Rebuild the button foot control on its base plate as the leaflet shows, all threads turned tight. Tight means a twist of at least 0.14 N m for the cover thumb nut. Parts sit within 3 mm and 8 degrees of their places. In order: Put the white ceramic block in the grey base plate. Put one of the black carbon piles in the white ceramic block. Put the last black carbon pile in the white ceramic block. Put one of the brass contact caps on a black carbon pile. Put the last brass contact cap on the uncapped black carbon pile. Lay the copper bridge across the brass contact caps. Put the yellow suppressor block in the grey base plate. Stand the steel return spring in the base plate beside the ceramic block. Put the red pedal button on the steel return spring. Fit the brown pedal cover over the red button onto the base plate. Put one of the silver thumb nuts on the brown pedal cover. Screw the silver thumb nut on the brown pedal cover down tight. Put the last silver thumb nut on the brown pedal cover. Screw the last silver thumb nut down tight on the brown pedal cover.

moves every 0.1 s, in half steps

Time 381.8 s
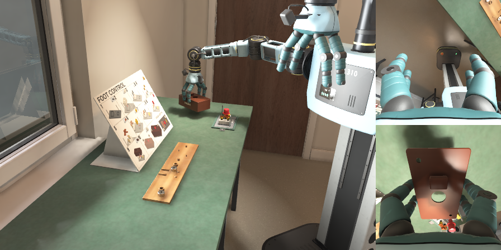C523 R511630649500600500576500565081t519452631i519549632m481549632r481452632e582563623 L564540421500600500456500590112t519566631i519434631m481434631r481566631e637509416

R510450495500490500500
R515442491500480500500
R525448482500462500500
R535460476500448500500
R542474469500434500500
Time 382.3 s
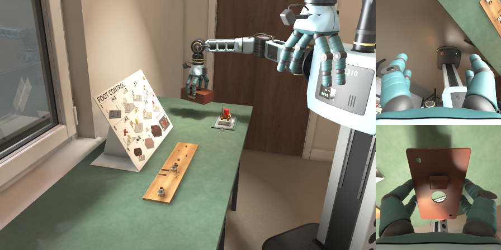C523 R515620646500600500558500581081t519452631i519549632m481549632r481452632e588561625 L564540421500600500456500590112t519566631i519434631m481434631r481566631e637509416

R548484465500426500500e555502515
R550490463500422500500e553504511
R552494461498420498500
R552496463498418498500
R552498463498418498500
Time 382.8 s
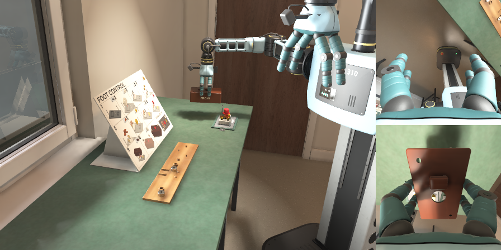C523 R526619638500600500502500600081t519452631i519549632m481549632r481452632e601561628 L564540421500600500456500590112t519566631i519434631m481434631r481566631e637509416

R552498463498418500500
R552498463498420500500e550500501
R552496463500420500500e550500499
R552496461500420498500e546500497
R552496461500420498500e546502497
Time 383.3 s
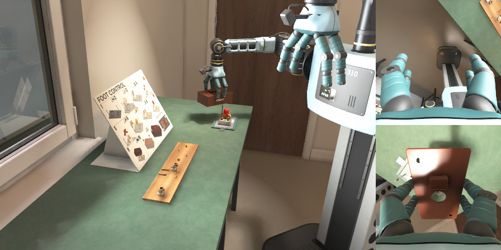C523 R536618630499600501444499583081t519452631i519549632m481549632r481452632e612560628 L564540421500600500456500590112t519566631i519434631m481434631r481566631e636509416

R550498463498420498500
R548498465498426500500
R544500469498432500500
R538498474498442498500
R531498476498452498500e524500495
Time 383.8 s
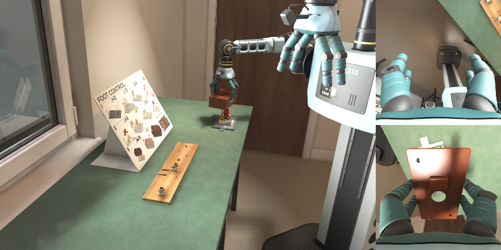C523 R546618624500600500410500543081t519452631i519549632m481549632r481452632e622559626 L564540421500600500456500590112t519566631i519434631m481434631r481566631e637508415

R525502480500462498500e518502495
R521508485500470500500e516506495 Le498504502
R515514491500480500500
R510516493500488500500
R506512498
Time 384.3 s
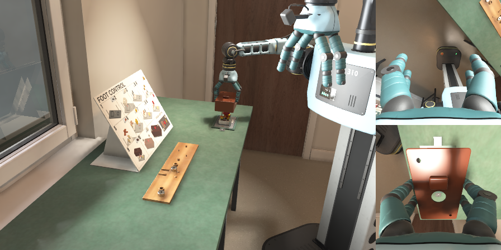C523 R549621621500600500403500526081t519452631i519549632m481549632r481452632e625560626 L564540421500600500456500590112t519566631i519434631m481434631r481566631e636509416

hold
hold
hold
hold
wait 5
R504512498
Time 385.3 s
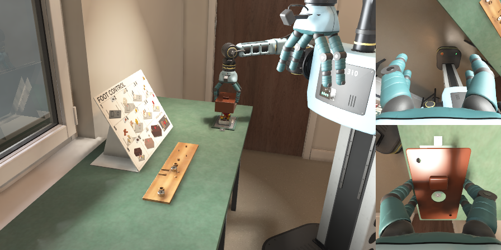C523 R549622621500600500403500526081t519452631i519549632m481549632r481452632e625560626 L564540421500600500456500590112t519566631i519434631m481434631r481566631e636509416

R504528496
R504546496
R504556498e496512502
R504556500
R504552500
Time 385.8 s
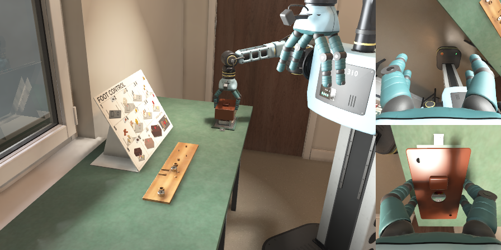C523 R549632621500600500403500526081t519452631i519549632m481549632r481452632e624561626 L564540421500600500456500590112t519566631i519434631m481434631r481566631e636509416

R502540500
R502532498
R502522498
R502518500
R502510500
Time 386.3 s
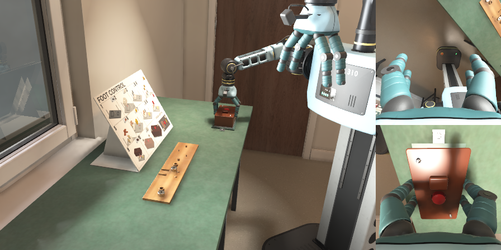C523 R549639621500600500403500526081t519452631i519549632m481549632r481452632e622562626 L564540421500600500456500590112t519566631i519434631m481434631r481566631e636509416

hold
hold
hold
R502500500500498500500t500521499i500467497m500467497r500532497
Rt500507501i500489501m500489501r500511501
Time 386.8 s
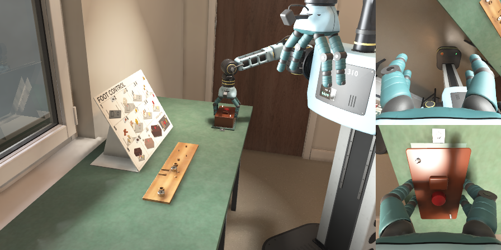C523 R549640621500600500403500525082t519452631i519549632m481549632r481451632e622562626 L564540421500600500456500590112t519566631i519434631m481434631r481566631e636509416

Rt500499500i500501500m500501500r500499500
Rt500497500i500503500m500503500r500497500
Rt500495500i500505500m500505500r500495500
R502498500t500492500i500507500m500507500r500493500
hold
Rt500497500i500502500m500502500
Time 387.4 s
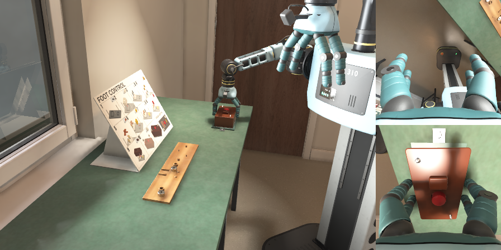C523 R549640621500600500403500525098t519443631i519557632m481557632r481444632e622562626 L564540421500600500456500590112t519566631i519434631m481434631r481566631e636509416

hold
R502496500
R502484500
R502470496
R499458486500506500500e508502500
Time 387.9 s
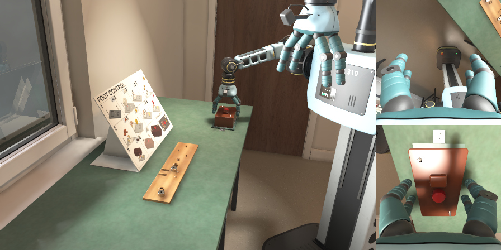C523 R549637621500600500403500525098t519443631i519557632m481557632r481443632e622561626 L564540421500600500456500590112t519566631i519434631m481434631r481566631e636509416

R490454471502514500500t500505500i500496500m500496500r500504500
R479462443504526500500t500511500i500490500m500490500r500510500
R467476420506538498500t500511499i500490499m500490499r500510499
R462490402506548498500t500511499i500490499m500490499r500510499
R458498396506552496500t500512500i500490500m500490500r500510500e408508510
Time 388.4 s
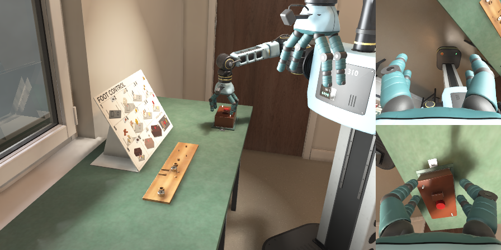C523 R543631606502600504412500548074t519456631i519546631m481546631r481454631e615561628 L564540421500600500456500590112t519566631i519434631m481434631r481566631e636509416

R458502394506552496500t500513500i500488500m500488500r500512500e398512502
R455504393506552496500t500513500i500488500m500488500r500512500
R455504393506552496500t500512500i500488500m500489500r500512500
R455504391504552496500t500510500i500488500m500488500r500512500
R455504391504554496500t500505500i500489500m500489500r500512500
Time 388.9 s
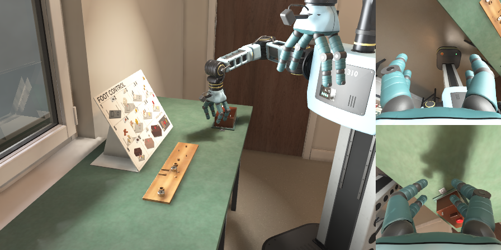C523 R533632583508599506438500578040t519474631i519530631m481530631r481470631e590563626 L564540421500600500456500590112t519566631i519434631m481434631r481566631e637509416

R455504391504554496500t500504500i500495500m500495500r500505500
R453504393504554494500i500495500m500495500r500505500
R453504391504552494500t500506499i500492498m500492498r500507498
R451504391502552494500t500500501i500498499m500498499r500502499
R451504391502552494500t500499500i500499500m500499500r500501500e407502425
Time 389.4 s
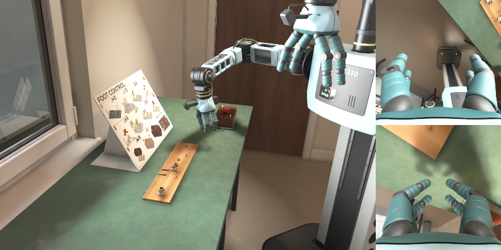C523 R522633559516599505473500596028t519478631i519522630m481522630r481478630e565564614 L564540421500600500456500590112t519566631i519434631m481434631r481566631e637509416

R451504391500552494500e417502421
R451502393500552494500t500499500e425498418
R449504393500552494500e430504410
R449502393500554494500
R447504393498554494500
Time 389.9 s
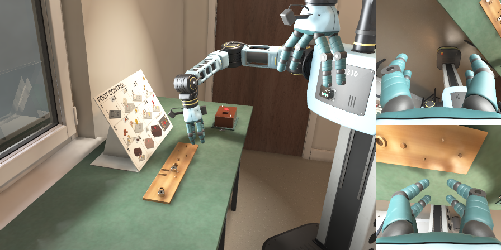C523 R511635535523597498513499599031t519476631i519523631m481524631r481476631e549565595 L564540421500600500456500590112t519566631i519434631m481434631r481566631e637509416

R447504393498554496500
R445504393498552496500
R448504395498552496500
R448504399496550496500
R450506405496548496500
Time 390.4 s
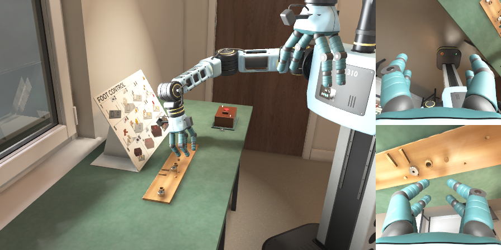C523 R499636511525596487550499587031t519476631i519523631m481524631r481476631e540568573 L564540421500600500456500590112t519566631i519434631m481434631r481566631e637509416

R457510418494542496500
R464514436496534498500
R476516461496524500500
R487518481
R494514494
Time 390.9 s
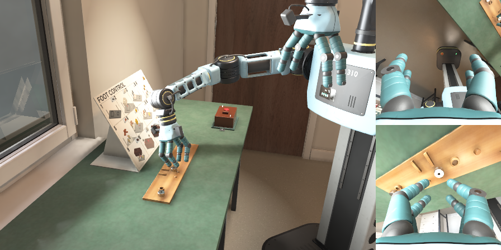C523 R493639499524595480566499575031t519476631i519523631m481524631r481476631e539572558 L564540421500600500456500590112t519566631i519434631m481434631r481566631e637509416

R498506500500502502500
R500502502
hold
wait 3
R502498504
hold
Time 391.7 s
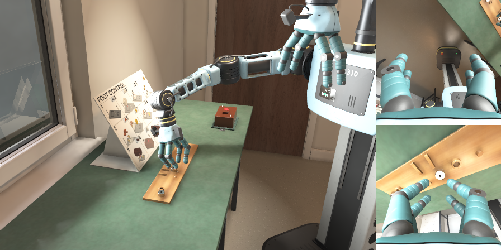C523 R493640499523595480567500575031t519476631i519523631m481524631r481476631e539572557 L564540421500600500456500590112t519566631i519434631m481434631r481566631e637509416

hold
hold
R506512504
R508524506
R506530506
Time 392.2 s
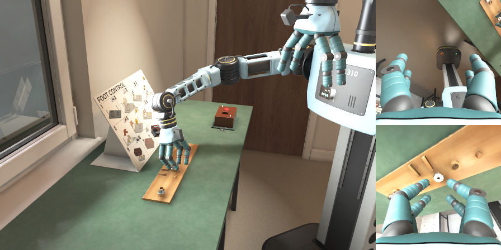C523 R493643500523595480567500575031t519476631i519523631m481524631r481476631e539573558 L564540421500600500456500590112t519566631i519434631m481434631r481566631e637509416

R504528504
hold
hold
hold
Rt500506500i500494500m500494500r500506500
Rt500504500i500498500m500498500r500502500
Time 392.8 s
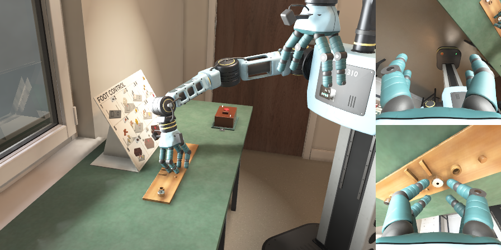C523 R493646500523595480567500575030t519477631i519523631m481523631r481477631e540575557 L564540421500600500456500590112t519566631i519434631m481434631r481566631e637509416

R502500500t500506499i500491498m500491498r500509498
Rt500505500i500495500m500495500r500505500
Rt500505500m500495500
Rt500499501i500502501m500497501r500503501
Rt500498500m500496500r500504500
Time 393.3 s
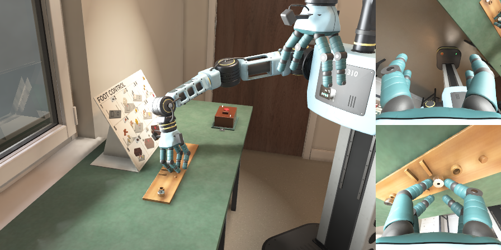C523 R493646500523595480567500575020t519483632i519518631m481516631r481484631e540575557 L564540421500600500456500590112t519566631i519434631m481434631r481566631e637509416

Rt500505498i500492497m500494498r500506498
Rt500512496i500484494m500487495r500513495
Rt500516494i500478491m500483492r500517492
Rt500514495
Ri500479491
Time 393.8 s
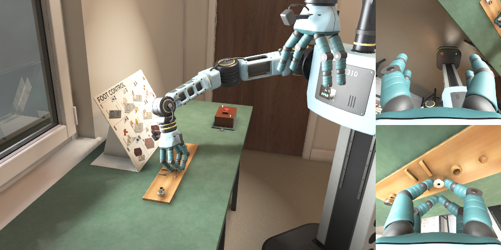C523 R493646500523595480567500575016t519485630i519517631m481506628r481494628e540575557 L564540421500600500456500590112t519566631i519434631m481434631r481566631e637509416

hold
hold
R502486502
R504474506500498500500
R511464521500492500500
R521464541500482500500
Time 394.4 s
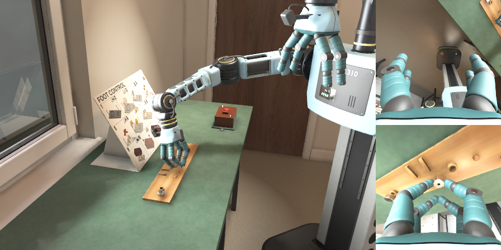C523 R494642502523595481565500576016t519485630i519517631m481506628r481494628e539573559 L564540421500600500456500590112t519566631i519434631m481434631r481566631e637509416

R532466570500472500500
R544472594500462500500
R549478609500456498500
R551482615500452498500
R551484615500452498500
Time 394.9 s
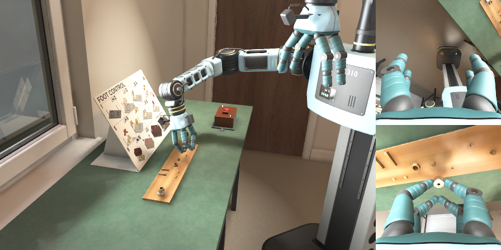C523 R503637523528595488539500592016t519485630i519517631m481506628r481494628e542569580 L564540421500600500456500590112t519566631i519434631m481434631r481566631e637509416

R549484615500452498500
R549486615500452498500
R549486615502452498500e543482578
R549486615502452498500
R549486615502452498500
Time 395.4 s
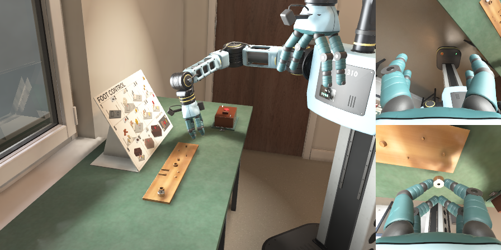C523 R513634549530595498505500600016t519485630i519517631m481506628r481494628e551566599 L564540421500600500456500590112t519566631i519434631m481434631r481566631e637509416

R547486613500452498500
R547486613502452498500
R547484613502452498500
R547484615502452500500
R545484615500452500500
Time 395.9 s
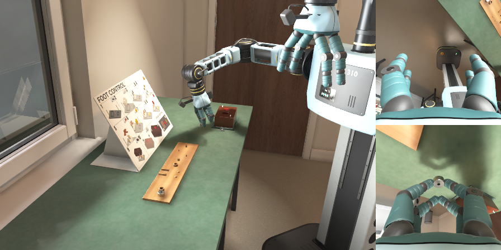C523 R523631574529595509469500595016t519485630i519517631m481506628r481494628e565564614 L564540421500600500456500590112t519566631i519434631m481434631r481566631e637509416

R545484615502452500500
R545486613502452498500
R545486613502452498500
R545486613502452498500
R545484613502452500500
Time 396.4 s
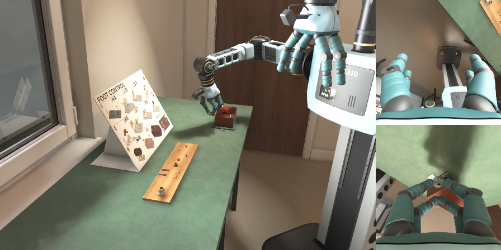C523 R532628599524595519437500578016t519485630i519517631m481506628r481494628e584563624 L564540421500600500456500590112t519566631i519434631m481434631r481566631e637509416

R545484613502452500500e590496525
R543484612502452500500e591498520
R543486612502454500500e589498513
R543486610502454500500e589492507
R543486608502454498500e584490503
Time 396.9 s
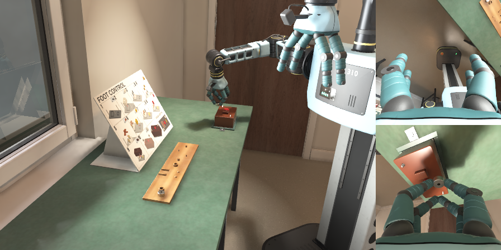C523 R541625624515595526414500551016t519485630i519517631m481506628r481494628e605562628 L564540421500600500456500590112t519566631i519434631m481434631r481566631e637509416

R540486604502456498500e574488498
R536492592502460500500e566492496
R531500576502468500500 Le498502502
R521508549500478500500e532498496
R512516525500488500500
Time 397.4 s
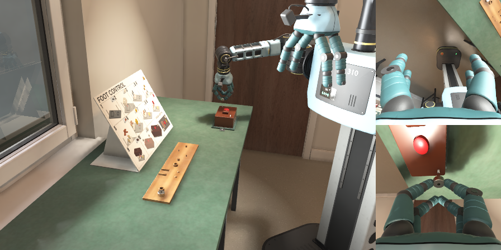C523 R547625641509595529404500528016t519485630i519517631m481506628r481494628e618561627 L564540421500600500456500590112t519566631i519434631m481434631r481566631e637509416

R505512510
hold
hold
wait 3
R502498498
R502498496
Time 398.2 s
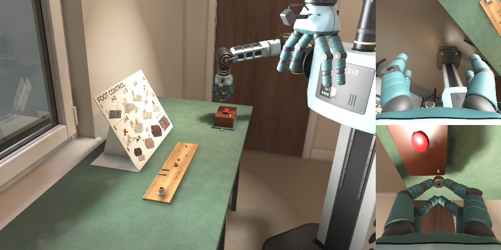C523 R547626642508595529404500527016t519485630i519517631m481506628r481494628e618560627 L564540421500600500456500590112t519566631i519434631m481434631r481566631e637508416

hold
hold
hold
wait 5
R502508498
R502516498
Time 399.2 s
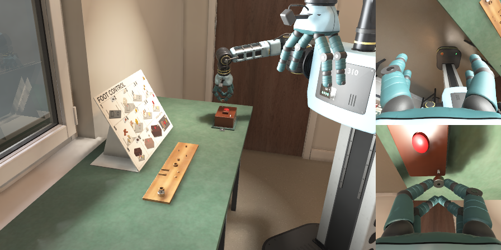C523 R547627641508595529404500527016t519485630i519517631m481506628r481494628e618560627 L564540421500600500456500590112t519566631i519434631m481434631r481566631e637508416

R502524498
R502522498
R502518498
R502514498
R502510500
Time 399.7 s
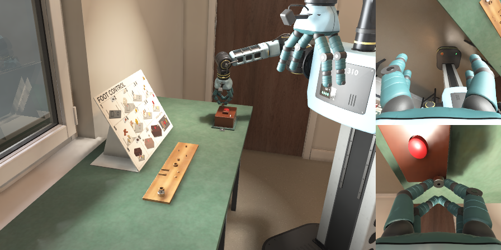C523 R547631641508595529404500527016t519485630i519517631m481506628r481494628e617560627 L564540421500600500456500590112t519566631i519434631m481434631r481566631e637508416

R502510500
hold
R502508502
hold
hold
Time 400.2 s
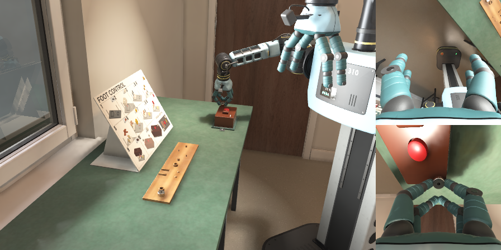C523 R547632641508595529404500527016t519485630i519517631m481506628r481494628e617560627 L564540420500600500456500590112t519566631i519434631m481434631r481566631e637508416

R504504502502500500500
hold
hold
R504500500500520500500
R506498498500544500500e484514503
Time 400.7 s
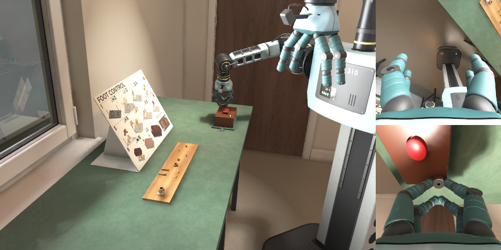C523 R548633641508595530404500527016t519485630i519517631m481506628r481494628e617560627 L564540421500600500456500590112t519566631i519434631m481434631r481566631e637508416

R508498494500582500500
R511500491500612500500
R511500489500632500500e460516502
R509500487500640500500e466520502
R507498486500642500500e476522499 Le500502500
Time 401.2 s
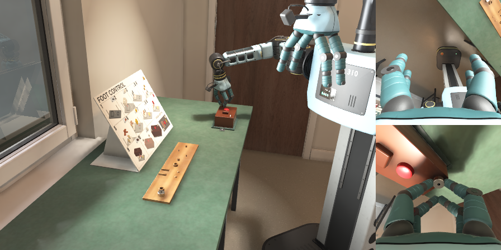C523 R550633639527595513455500590016t519485631i519517631m481506628r481494628e609564628 L564540421500600500456500590112t519566631i519434631m481434631r481566631e636509416

R503498484500642500500e486522499
R501498484500642498500e496520498
R499500484500642498500e504514500
R495500486502640500500e518516499
R491500489502640500500e528516498
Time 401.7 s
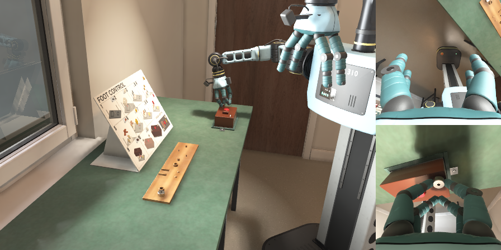C523 R549633635525595482558500582016t519485631i519517631m481506628r481494628e609568628 L564540421500600500456500590112t519566631i519434631m481434631r481566631e636509416

R490498493500642500500e540518496
R488500495500642500500e550518493
R488500497500642500500e558516490
R488498501500642500500e561514488
R488498505500642500500e561510486
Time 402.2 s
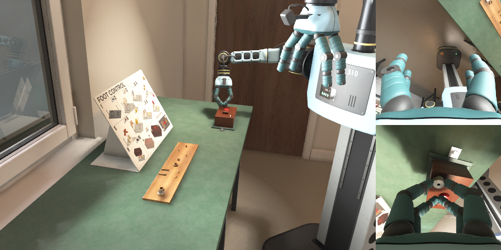C523 R546633634497595470599500488016t518485631i519517631m481506628r481494628e620571626 L564540421500600500456500590112t519566631i519434631m481434631r481566631e636509416

R490498507500642502500e561506484
R492498508500642502500e561500482
R495498510500642502500e555496483
R497498512500642502500e543478487
R499498514500642500500e528458494
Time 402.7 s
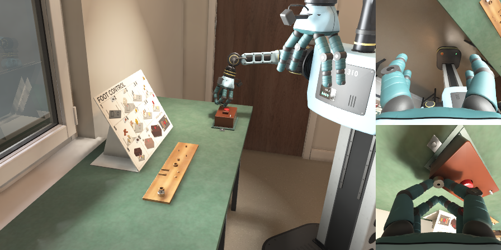C523 R543633636472595489536500407016t518485631i519517631m481506628r481494628e632571623 L564540421500600500456500590112t519566631i519434631m481434631r481566631e636509416

R503498512500640500500
R505500512500640500500
R509500509500640502500e488486505
R511498509500638502500t500510497i500484494m500493497r500507497e477502509 Le500500500
R510498507502616502500t500503499i500495498m500498499r500502499e471508510
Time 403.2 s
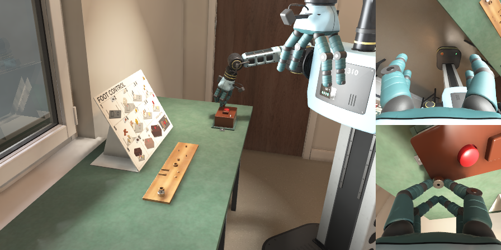C523 R543633640476595519436500423016t518484631i519516631m481506628r481494628e631565624 L564540421500600500456500590112t519566631i519434631m481434631r481566631e637508415

R508498504502586500500t500499500i500501500m500501500r500499500
R506498502502548500500t500497500i500503500m500503500r500497500
R504498500500518500500t500495500i500505500m500505500r500495500
R500492498500488500500t500494500i500508500m500511502r500489502
R498484496500460500500i500505500m500512502r500488502
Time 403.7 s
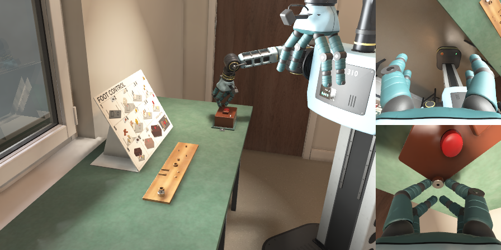C523 R544633641485595527413500450026t518479631i519521631m481511628r481489628e628565625 L564540421500600500456500590112t519566631i519434631m481434631r481566631e636509416

R496480494500422500500t500498499i500501500m500511502r500490502e527496490
R493482490500390500500t500501500r500493502e531494490
R493488488500372500500t500501500i500499500m500504501e525498490
R495494486500366502500e518506493
R499496486500364502500e504512498
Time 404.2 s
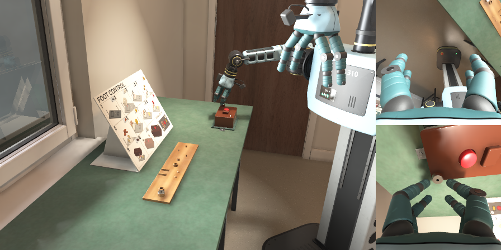C523 R542630638471595508472500404029t518477631i519523631m481521631r481478631e633564623 L564540421500600500456500590112t519566631i519434631m481434631r481566631e636509416

R503500486500364502500r500499500e490518503
R505498486500362502500e478518507
R509498485500362500500e469520510
R511498485500362500500e459516513
R513498487500364500500e447510515
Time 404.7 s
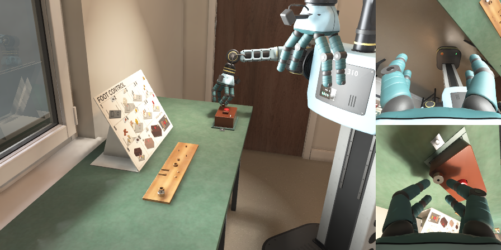C523 R544630635478595479569500427029t518477631i519523631m481522631r481478631e628568624 L564540421500600500456500590112t519566631i519434631m481434631r481566631e636509416

R513498491500364502500e443498515
R516498493500364502500e443494513
R518498497500362500500e441492512
R518498501500364500500e440494510
R516498505500364500500e446490507
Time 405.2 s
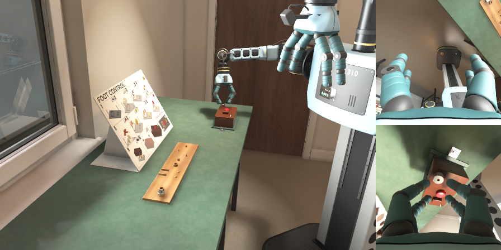C523 R547630634507595470598500522029t518477631i519523631m481522631r481477631e616568627 L564540421500600500456500590112t519566631i519434631m481434631r481566631e636509416

R514498507500364500500e452488505
R513498509500364500500e464486502
R511498511500364500500e472484502
R509498513500364500500e482484501
R507498514500364500500e494486500
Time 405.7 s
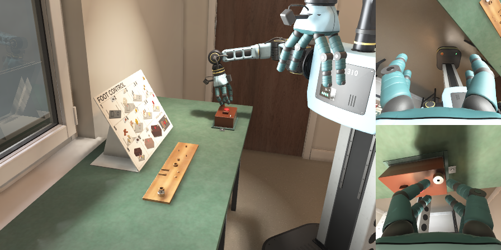C523 R550630636529595490531500595029t518477631i519523631m481522631r481477631e608565628 L564540421500600500456500590112t519566631i519434631m481434631r481566631e637509416

R503498514500364500500e502482502
R499498514500364500500e512484501
R497498512500364500500e520482499
R493500510500364500500e530482498
R491504509500364500500e540486498
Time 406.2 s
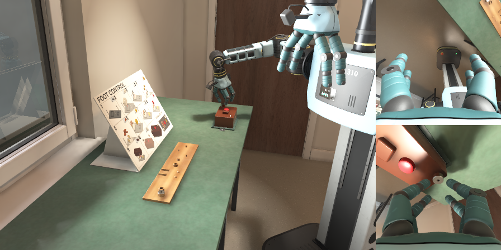C523 R549630640523595521434500575029t518477631i519523631m481522631r481477631e611561628 L564540421500600500456500590112t519566631i519434631m481434631r481566631e636509416

R491508509500368500500e544488495
R492510504500390500500e540492496
R494512502500420500500t500505500i500496500m500496500r500505500 Le498504502
R496506500500456500500e514494497
R500504500t500505500i500496500m500496500r500505500
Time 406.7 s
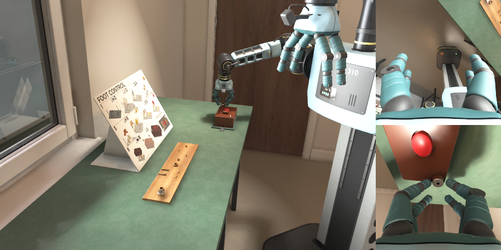C523 R547633641503595531400500510024t518481631i519520631m481520631r481480631e619560627 L564540421500600500456500590112t519566631i519434631m481434631r481566631e636509416

Rt500504500i500496500m500496500r500505500
Rt501500500i500496500
Rt500504499i500496499m500496499r500505499
Rt500508497i500490497m500491497r500510496
Rt500512495i500485494m500485494r500515493
